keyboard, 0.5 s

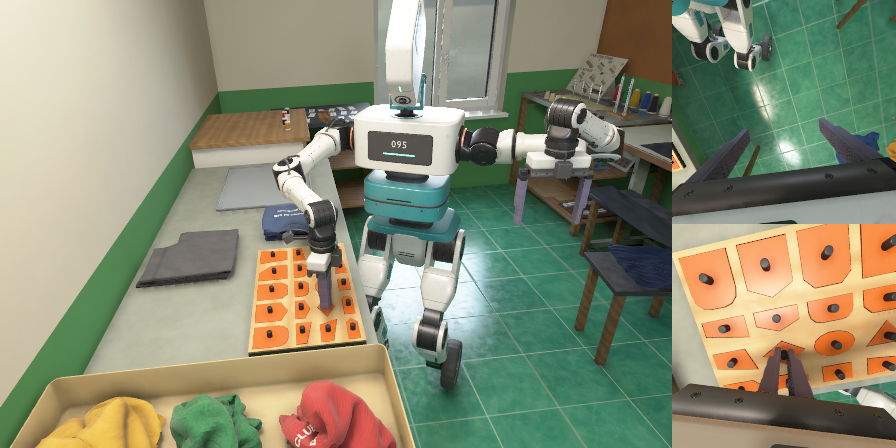R -58 719 943, 0 100 0, 24 0 97, 13. L 498 514 978, 0 100 0, 100 0 -5, 128. Base. Camera 1529, -2 46 89, 100 4 0

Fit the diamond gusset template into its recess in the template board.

R> r6 z14
